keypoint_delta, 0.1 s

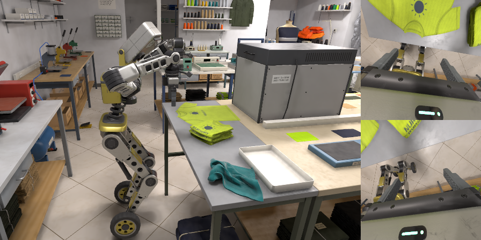R -35 373 1177, 0 100 0, 17 0 -99, 110. L -11 338 1525, 0 100 0, 17 0 -99, 110. Base. Camera 1457, 1 38 93, 100 -2 0

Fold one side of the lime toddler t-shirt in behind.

R501501499499500500499500500 L502501499499500499499500499 B529499448
